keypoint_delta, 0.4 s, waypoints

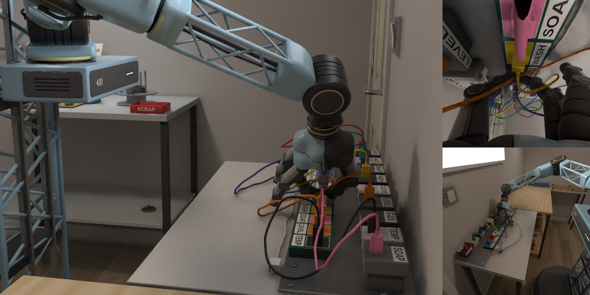R 208 344 1115, 12 83 54, -98 0 21, 10, tips 0 -17 175, 30 95 176, 0 17 177, -30 95 176. Base. Camera 394, 0 22 97, 100 0 0

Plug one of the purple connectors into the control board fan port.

R500499501490500501510500497t500530483i500500500m500454472r500500500 B500500500
